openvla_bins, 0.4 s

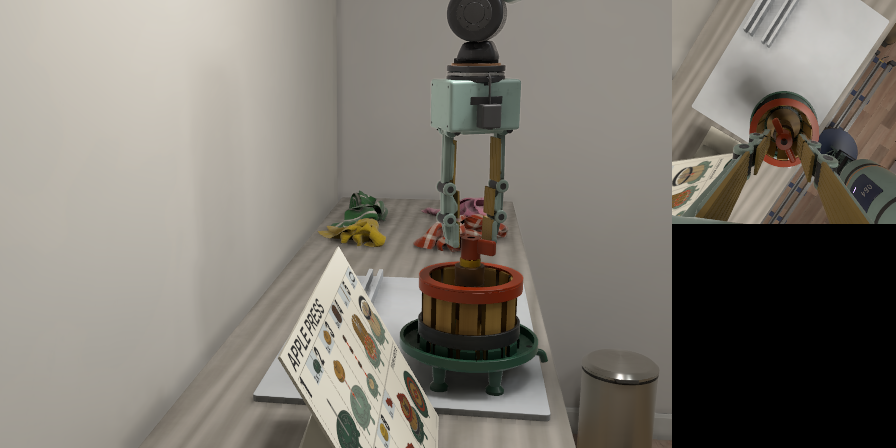R 219 9 1299, 1 97 23, 96 -7 26, 52. Base. Camera 558, -1 -97 -22

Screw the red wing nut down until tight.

128 136 130 128 128 128 76 128 128 128
